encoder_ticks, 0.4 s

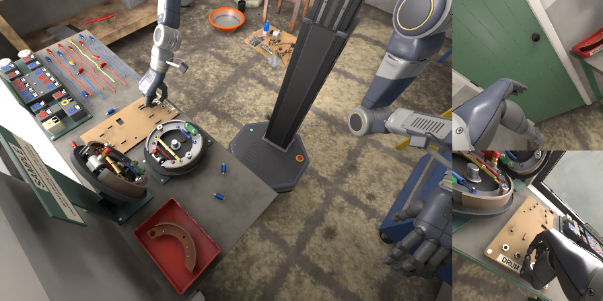R joints 86 85 -133 105 21 -28 77, 403 -383 7, 0 0 -100, 99 -14 0, 5, tips 17 33 106, 18 60 108, 6 45 65, -10 42 58, -22 41 52. L joints 58 17 -12 113 39 -86 -32, 443 404 164, 29 0 -96, -96 0 -29, 96, tips 15 12 123, 21 -106 124, 4 -106 125, -13 -107 122, -28 -104 102. Torso joints 603. Base. Camera 700 138 640, -40 -27 -88, -59 81 2
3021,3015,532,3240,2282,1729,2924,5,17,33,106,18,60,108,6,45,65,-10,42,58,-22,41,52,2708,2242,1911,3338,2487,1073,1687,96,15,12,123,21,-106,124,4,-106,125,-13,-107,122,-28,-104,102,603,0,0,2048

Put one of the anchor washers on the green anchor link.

3020,3049,542,3269,2309,1722,2925,0,18,35,105,19,56,106,6,45,65,-11,42,58,-21,41,52,2708,2242,1911,3338,2487,1073,1686,96,15,12,123,21,-106,124,4,-106,125,-13,-107,122,-28,-104,102,603,0,0,2048
